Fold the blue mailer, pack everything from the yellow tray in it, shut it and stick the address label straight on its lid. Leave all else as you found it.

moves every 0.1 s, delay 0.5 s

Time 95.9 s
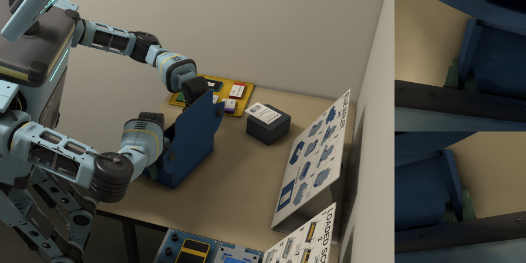C539 R467779528500600500443500418009e450707455 L500778574500600500442500418009e453719635

L500518499
L500519499
L500518499500500501500
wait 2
R499506498500500500517 L500512499500500501517
R499498498 L500504499
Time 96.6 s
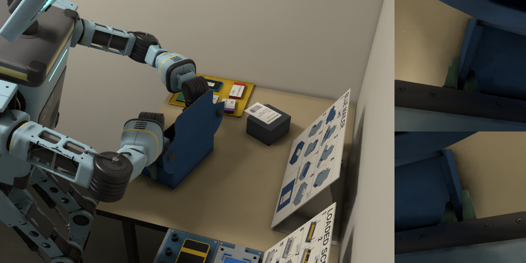C539 R467779528500600500443500418009e450706455 L500779574500600500442500418009e452719634

R502483500 L500487499
R504464502e504477498 L501460499
R500462501 L499457501
R499465499 L500464502
R495479493 L505479507
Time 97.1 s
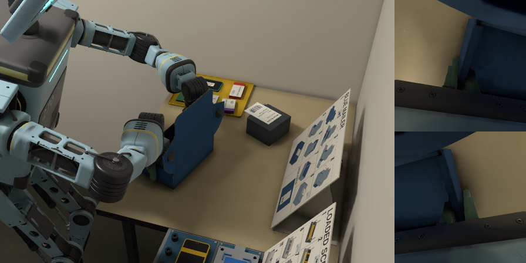C539 R467780528499600500443499418020e450707455 L499780574500600501442500418017e452719635

R492493489 L508493511
R494504491 L506504509
R498508497 L502508503
R500509500 L500509500e500501501
R500509500 L500509500e500500501
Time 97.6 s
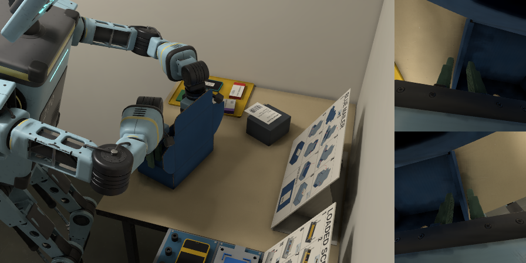C539 R468763527501600500443501418026e452698453 L500763574500600500442500418026e454714636

R500508500 L500508500
R500508500 L500509500
R500509500
hold
L500509501
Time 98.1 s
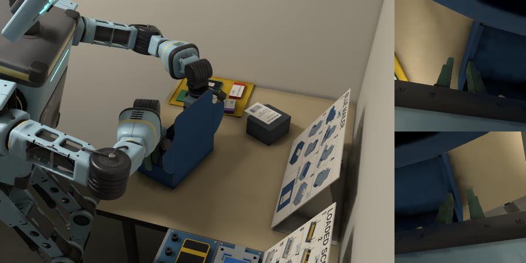C539 R466765525500600500443500418026e450698450 L502764577500600500442500418026e454713638

R499508499
R499507499 L500507501
R499499499 L500500501
R498488497500500501474 L501490503501499500540
R491476490504500497500 L506479516501497500540
R483471480509500494500 L511474531501495499540
R479479470511500492500 L514487546501495499540
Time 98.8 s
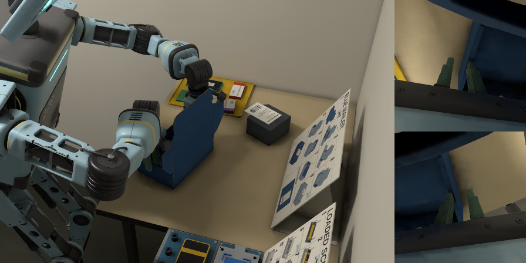C539 R466765525501600501443502418026e450699449 L502765577500600499442499418026e454713638

R479487463511500492500 L515503555501495499500
R480491460509500494500 L512511560501494500500
R481492462506500497500e456492454 L507511561502494500500e482495529
R487496476503500499500 L502510561502494499500e480494529
R495499492 L499510561501494499500e478495528
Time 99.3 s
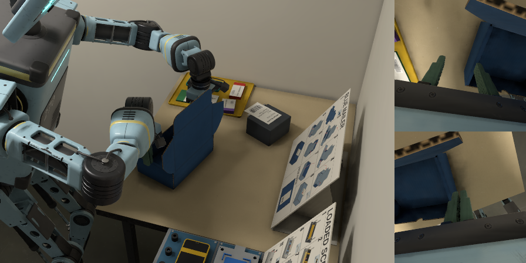C539 R462757520505600507443509418000e447695440 L505757584500600501446501416063e454709642

L499511562501494499500
L499512562501495500500
L498510561502495500500
L497510561502494499500
L497510561502495499500
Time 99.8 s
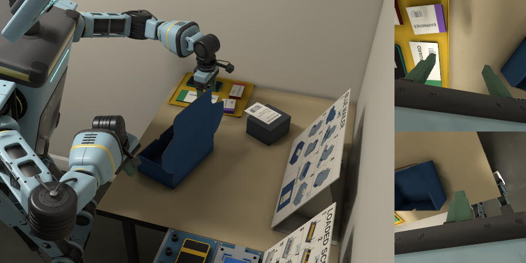C539 R452751502515596522445526421000e426692415 L510760615501600503455503411089e445706657

L498510558501496499500
L499506536501497499500
hold
R500501499
hold
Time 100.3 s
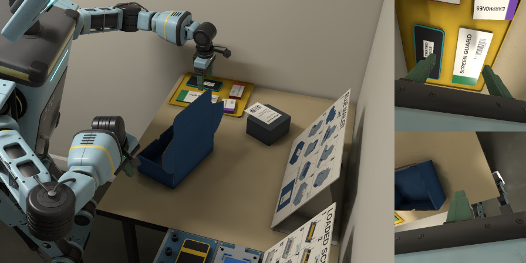C539 R452751502515597521445526421000e426692415 L509766648501600505464505407089e434705668

hold
hold
R499500500
R498500500 L499499499
hold
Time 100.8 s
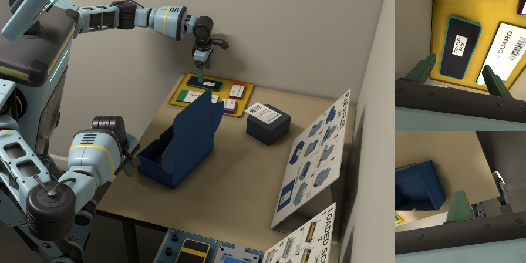C539 R452751502515597521445526421000e426692415 L508768664502600507468507405089e431704671

hold
hold
R500500500 L499516501500503501506
L498530501500505501500e502507497
L497529501e501507497
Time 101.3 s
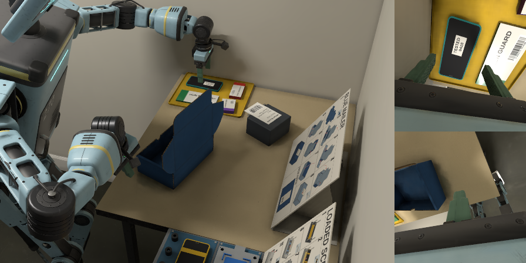C539 R452751502515597521445526421000e426692415 L508768664502600507468507405089e431704671

L499518502
L500513500
L499514499
L500507500
hold
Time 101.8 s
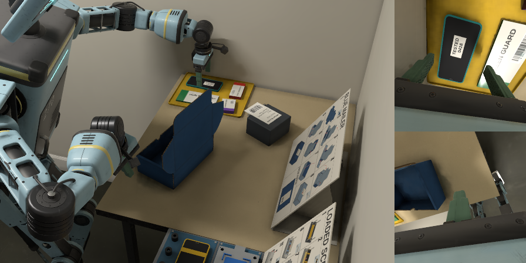C539 R452751502515597521445526421000e426692415 L507775664501600507465507407095e431706670

hold
hold
L500500501501500500464
hold
hold
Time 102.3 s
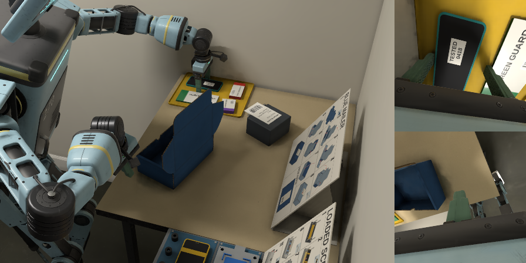C539 R452751502515597521445526421000e426692415 L507781664502600506464506407095e432708669

hold
hold
hold
hold
hold
hold
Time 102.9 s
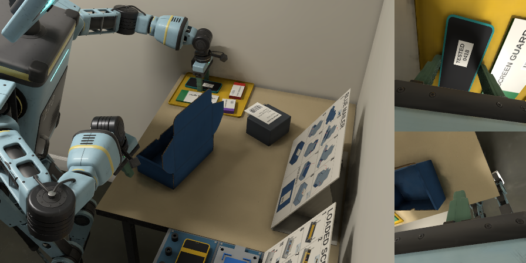C539 R452751502515597521445526421000e426692415 L507781664501600507464507407070e432708669

hold
L499499500
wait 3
L501473497
L501449492499499500500
L500445477499493500500
L499459459500487500500
L500475445500480501500e514497490
L501488438500475501500e520503483
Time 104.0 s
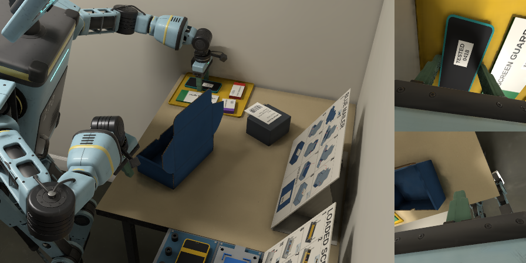C539 R452751502515597521445526421000e426692415 L507781665502600507464507407069e431708669

L500495437500474501500e522508479
L499495436500474500500e522510476
L499494436500473500500e523509472
L498495436500473500500e523509469
L495496437500473500500e521510468
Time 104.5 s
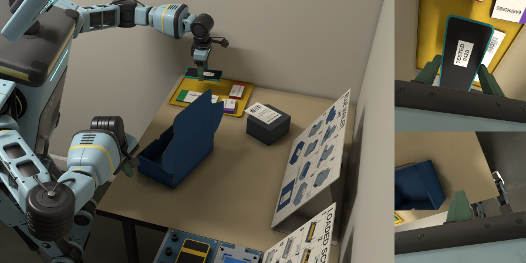C539 R452751502515597521445526421000e426692415 L507759649501600507482507402069e433702670

L491496437500473500500e519510468
L486497438499473500500e516510469
L481498439499473501500e515504472
L476497441500473501500e514499474
L473497442500475500500e513497474
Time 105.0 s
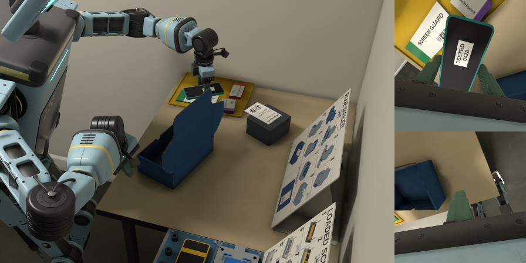C539 R452751502515597521445526421000e426692415 L507757615497600507531507405069e445707656

L472498442500484500500e513496472
L472500444e514494469
L474506448e510500467
L477512455e505507469
L486510473
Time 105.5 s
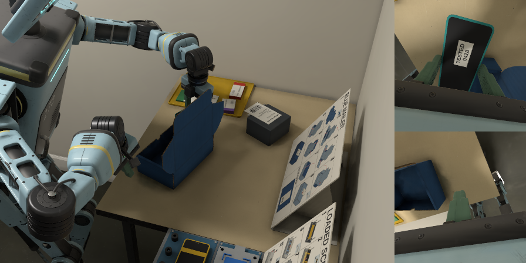C539 R452751502515597521445526421000e426692415 L498755582494600504572507431069e454710640

L495504491
hold
hold
L500499501500499500500
L500499500
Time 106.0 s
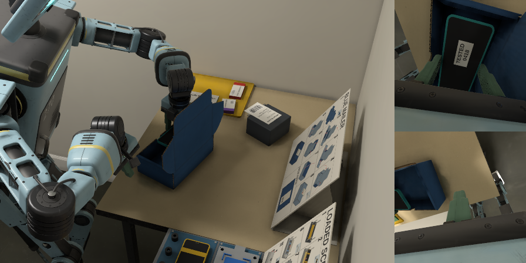C539 R452751502515597521445526421000e426692415 L484757553494600504581507442069e460710623

L500508500
L500524500
L500536500
L500539500
L500535500
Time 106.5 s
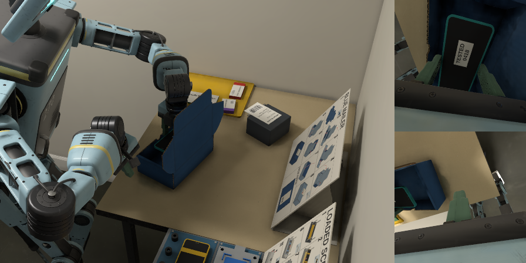C539 R452751502515597521445526421000e426692415 L483758551494600503582507443069e460711622

L500527500
L500519500
L500513500
L500508500
L500503500
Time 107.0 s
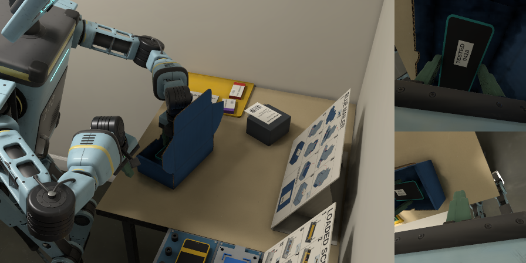C539 R452751502515597521445526421000e426692415 L483772551493600503582507443069e458717621

hold
hold
L500500500500500500500
R500500500
hold
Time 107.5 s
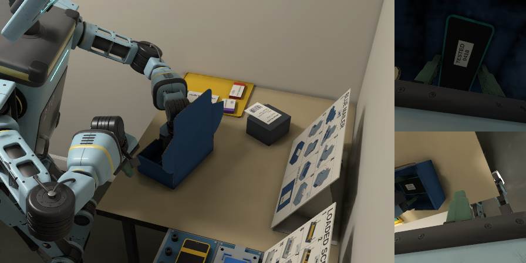C539 R452751502515597521445526421000e426692415 L483781551494600503582507443069e456721620

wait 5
L500500500500500500512
hold
hold
hold
hold
L500484501501500501500
L500460501
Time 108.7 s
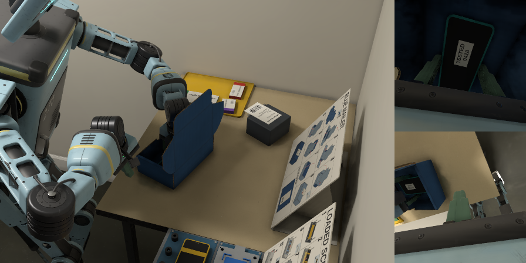C539 R452751502515597521445526421000e426692415 L483781551495600503582506443078e455721620

L503444507
L507443516
L515457530e504476524
L523477544e499481532
L527493551499506500500e494488534
L527500549499516500512e491491531
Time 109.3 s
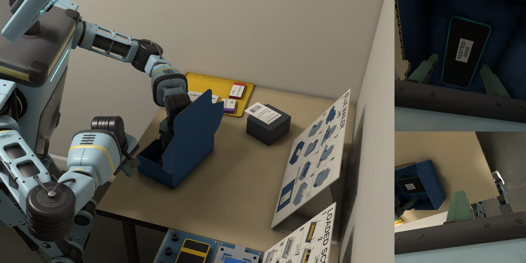C539 R452751502515597521445526421000e426692415 L483774551494600504582507443081e457719621

L526502546499523500500e491491526
L525504545499525499500e491492523
L523505546498525499500e490493523
L520505547499525499500e490493523
L515507548499526499500
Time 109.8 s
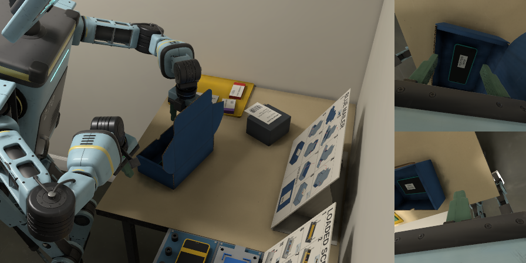C539 R452751502515597521445526421000e426692415 L492755569494600503580507440081e458708634

L509508549499526499500
L502509550498525499500
L496512550498525499500
L492512549499526499500
L490512549499526499500
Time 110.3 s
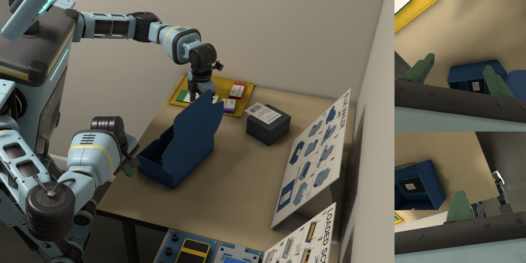C539 R452751502515597521445526421000e426692415 L505757594496600503546504411093e452704647

L490512549499524499500e474493526
L489513551499521499500e475492523
L492509539499514499500
L496504518500506500500
hold
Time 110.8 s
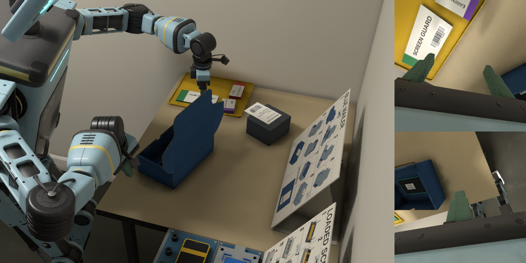C539 R452751502515597521445526421000e426692415 L505763620498600501500501400093e441703662

hold
hold
hold
hold
R500499500
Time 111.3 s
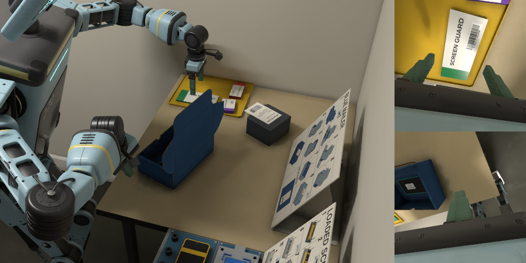C539 R452751502515597521445526421000e426692415 L500768641500600499470499405093e431700672

hold
hold
L500503500
L499517500
L499531500
L499530500500501500500
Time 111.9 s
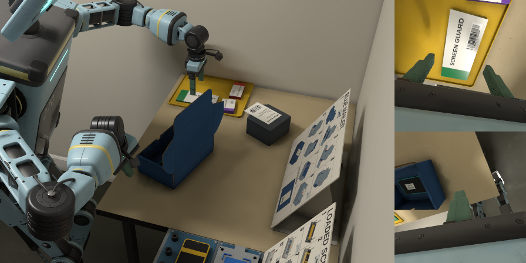C539 R452751502515597521445526421000e426692415 L501768641500600500470500405093e431700672

L500520500
L500514501
L500512500
L499507500
L500503500
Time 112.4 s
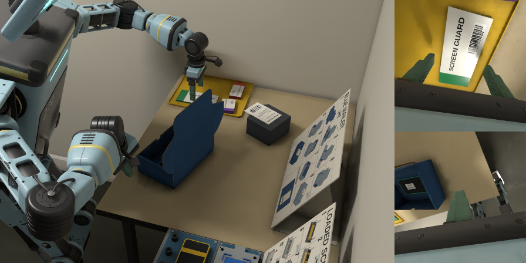C539 R452751502515597521445526421000e426692415 L500776641499600500470500405093e431703671

hold
hold
L500500500
L500498500499500500471
hold
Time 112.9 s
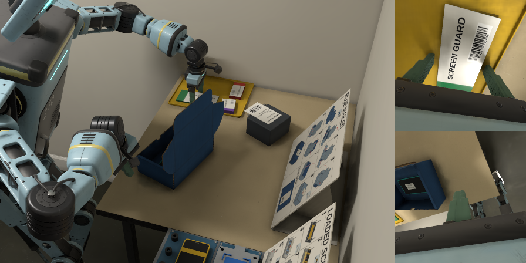C539 R452751502515597521445526421000e426692415 L500782641500600500469500405093e432706669

hold
hold
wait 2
L500473497
L501448493500498500500
L503445480500490500500e507481501
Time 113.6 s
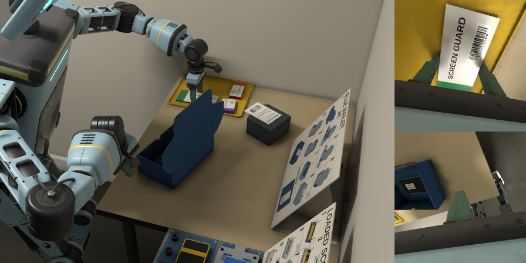C539 R452751502515597521445526421000e426692415 L500782641500600500469499405073e431706670

L504459466500482501500
L507474454500476501500
L508485447500473501500
L506492444500473501500
L504493444500473500500
L499495444500472500500e523504472
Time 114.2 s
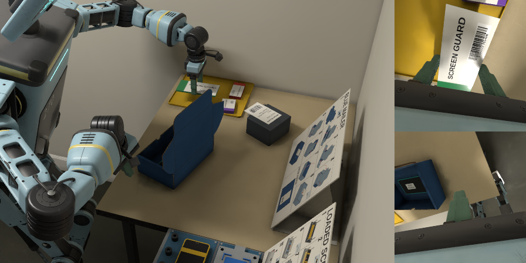C539 R452751502515597521445526421000e426692415 L501766637500600499475499403073e432700671

L494496444500472500500
L489497445500473500500
L484497446500473500500
L480498448500472501500
L477499448500473501500
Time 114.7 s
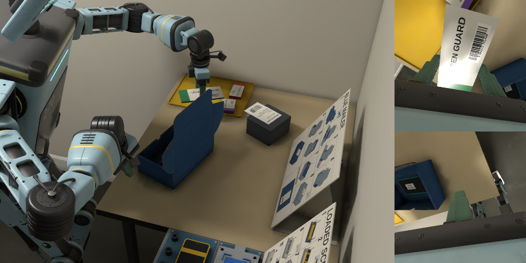C539 R452751502515597521445526421000e426692415 L504757610499600500522500403073e444702659

L474499447500480500500e512507469
L473500446500487500500e512506467
L475506449e509509465
L478513455e505512467
L487510473
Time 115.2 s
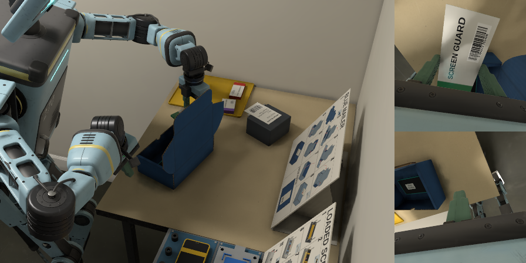C539 R452751502515597521445526421000e426692415 L497755580499600500567500426073e454706644

L495504491
hold
hold
hold
L500500500500499500500
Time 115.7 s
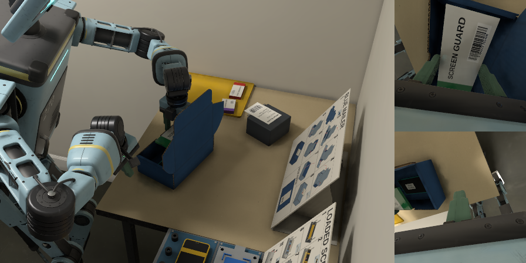C539 R452751502515597521445526421000e426692415 L484757553499600500582501442073e459711626

hold
hold
R500501499
hold
R500500500
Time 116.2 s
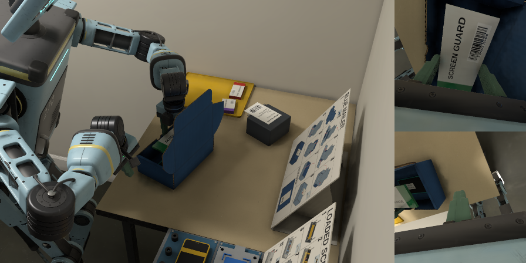C539 R452751502515597521445526421000e426692415 L483758551499600500582500442073e459712624

hold
L500508500
L501523500500500499500
L500534500
L500536500
L500532501
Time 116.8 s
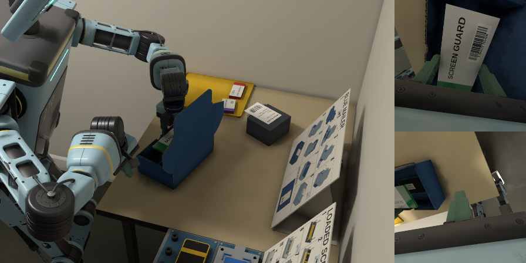C539 R452751502515597521445526421000e426692415 L483758551499600500582500443073e459712624

L500526501
L501519500e498504499
L500513500e500502499
L501506500
L500503500
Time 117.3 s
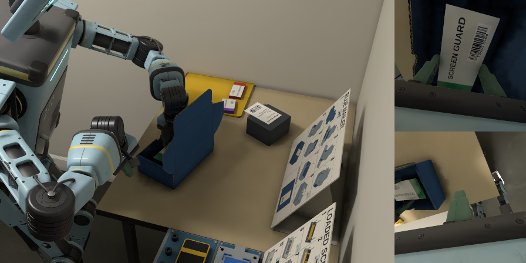C539 R452751502515597521445526421000e426692415 L483772551500600500582500443073e457718624

hold
hold
L500500500
hold
hold
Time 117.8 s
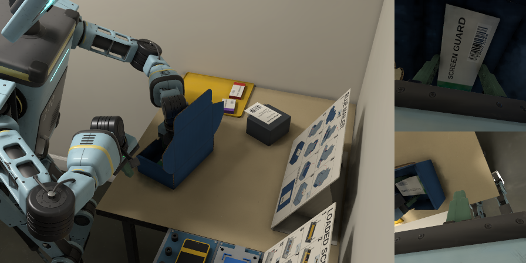C539 R452751502515597521445526421000e426692415 L483780551500600500582499443073e455721623

hold
L500500500500500500512
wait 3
L500499500
L499480501
L499455502
L504444511
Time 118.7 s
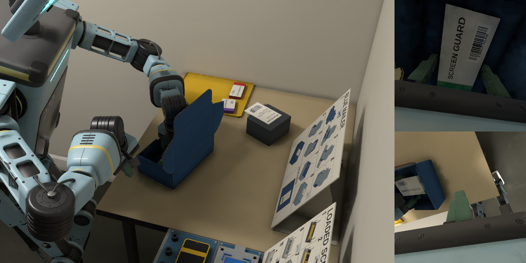C539 R452751502515597521445526421000e426692415 L483780551500600500582500443085e455721623

L510449523e506473519
L519466538
L526485549501499500500
L530499555504495500500
L532503556506490498488
L531505556507488497500e493491522
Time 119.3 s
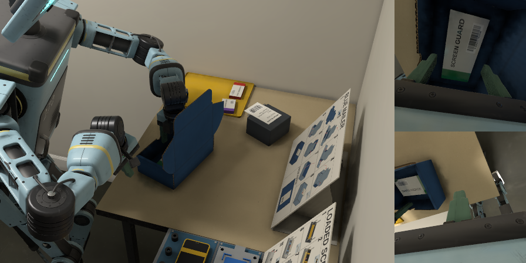C539 R452751502515597521445526421000e426692415 L484765553501600500582499443085e457715626

L531506556507488497500e494491518
L533507555508489497500e496493512
L535509553507488497500e498495506
L536513551507488497500e501497501
L537515550507488497500e504499494
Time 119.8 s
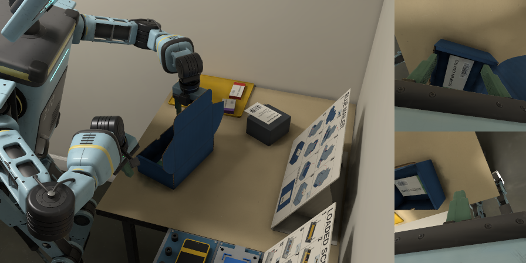C539 R452751502515597521445526421000e426692415 L497756578502600504586501449078e455708641

L538518548507489497500e506500488
L538516547506491497500
L525512531504495498500
L510505512502498498500
hold
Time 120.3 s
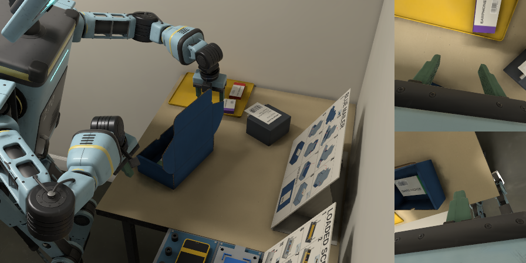C539 R452751502515597521445526421000e426692415 L515761607504598518595502470073e453704646

hold
hold
hold
hold
L500501499
